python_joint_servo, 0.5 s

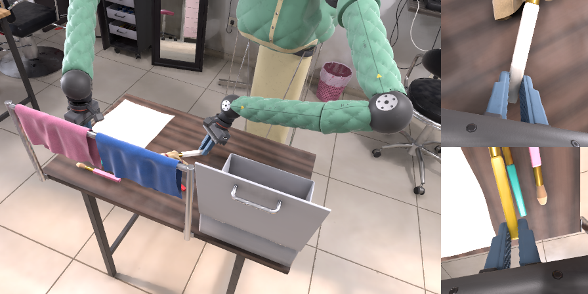R joints 87 32 -112 78 89 -68 -57, 907 -217 878, 2 -7 -100, 97 24 0, 11. L joints 70 42 -112 120 25 -59 78, 618 75 788, 45 -21 -87, -42 -91 0, 15. Torso joints 780. Camera 1330 587 1653, -62 -38 -69, -60 80 10
right.servo_j([1.524, 0.564, -1.960, 1.358, 1.551, -1.190, -0.999])
right.gripper.move(0.011)
left.servo_j([1.224, 0.727, -1.959, 2.102, 0.437, -1.026, 1.356])
left.gripper.move(0.015)
torso.move(0.780)

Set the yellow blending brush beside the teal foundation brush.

right.servo_j([1.523, 0.568, -1.956, 1.350, 1.552, -1.191, -1.012])
right.gripper.move(0.000)
left.servo_j([1.224, 0.727, -1.958, 2.102, 0.437, -1.026, 1.356])
left.gripper.move(0.008)
